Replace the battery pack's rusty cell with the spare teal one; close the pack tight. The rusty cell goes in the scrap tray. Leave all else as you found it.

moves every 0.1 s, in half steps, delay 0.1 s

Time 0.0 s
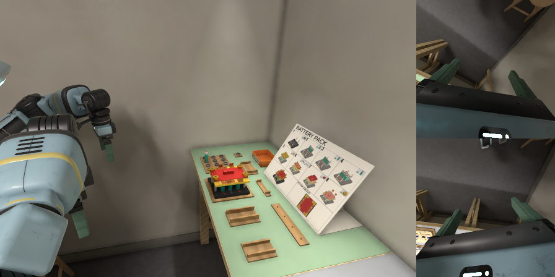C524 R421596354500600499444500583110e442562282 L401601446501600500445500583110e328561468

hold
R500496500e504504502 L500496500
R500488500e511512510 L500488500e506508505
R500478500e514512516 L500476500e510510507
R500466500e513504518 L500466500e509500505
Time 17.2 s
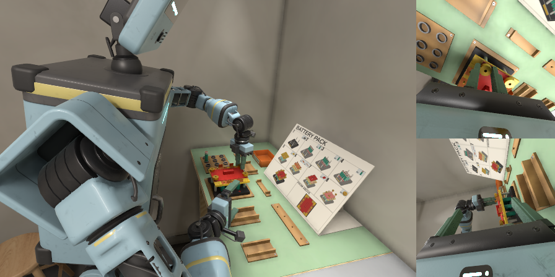C524 R523625412556500583500600500110e497606291 L538636478501600499559499419025e479562525

L500500500500390500500
L500500500500392500500
L500500500500392500500
L500500500500398500500
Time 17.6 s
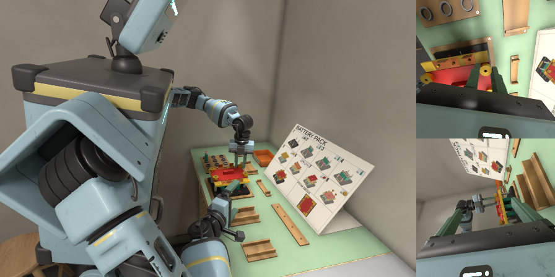C524 R523625412556500583500600500110e497606291 L538636478501600500599499489025e479563525

L500500500500436500500e501498498
L500500500500478500500
L500500500500496500500
hold
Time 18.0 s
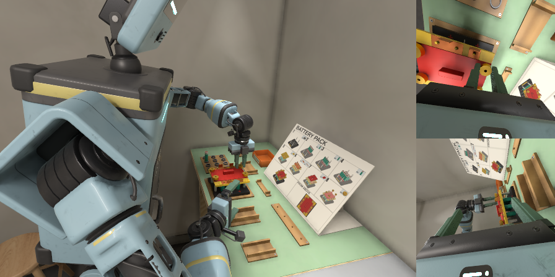C524 R523625412556500583500600500110e497606291 L538636478501600500596499527025e478563524

hold
L500500500500546500510
L500500500500592500507
L500500500500608500500
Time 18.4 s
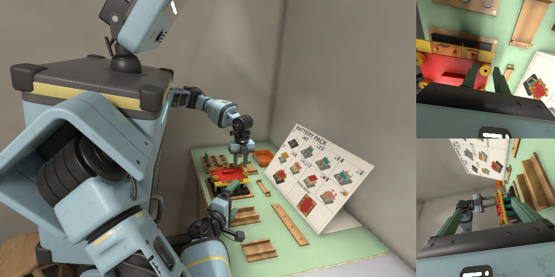C524 R523625412556500583500600500110e497606291 L538636478501600500600499504035e478563524

L500500500500608500500
L500500500500608500500e504490500
L500500500500608500500
L500498500501610498500
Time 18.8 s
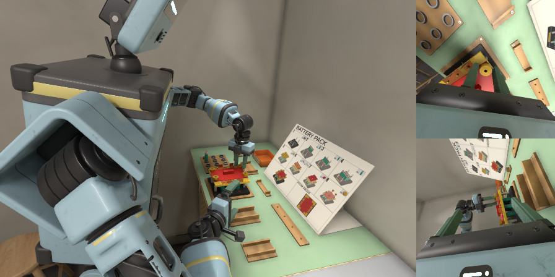C524 R523625412556500583500600500110e497606291 L538636478501600500572499430032e479562524

L500500500500610500500
L500500500500608500500
L500500500500608500500e504490500
L500500500500608500500
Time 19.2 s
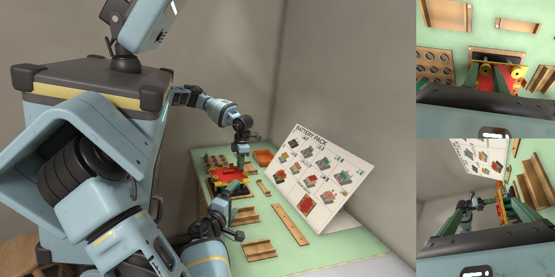C524 R523625412556500583500600500110e497606291 L538636478501600500498500400032e479562524

L500500500500608500500
L500500500500608500500
L500500500500608500500
L500500500500610500500e504490500
